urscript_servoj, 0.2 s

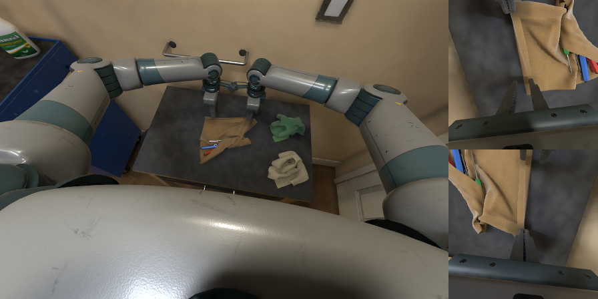R joints 66 18 -88 87 67 -83 -19, 603 -38 805, 1 0 -100, 100 -2 1, 2. L joints 66 29 -88 92 68 -82 -27, 603 135 805, 0 0 -100, -100 2 0, 30. Torso joints 769. Base. Camera 116 10 1471, 41 6 -91, 15 -99 0
servoj([1.1571, 0.3111, -1.5366, 1.5123, 1.1714, -1.4571, -0.3291]) # right
rq_move(251) # right
servoj([1.1522, 0.5084, -1.5287, 1.6119, 1.1913, -1.4243, -0.4673]) # left
rq_move(196) # left
set_torso([0.769])
set_base([0.000, 0.000, 0.0000])

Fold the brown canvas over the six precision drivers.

rq_move(249) # right
servoj([1.1552, 0.5094, -1.5268, 1.6138, 1.1946, -1.4274, -0.4676]) # left
set_base([0.000, 0.000, 0.0001])
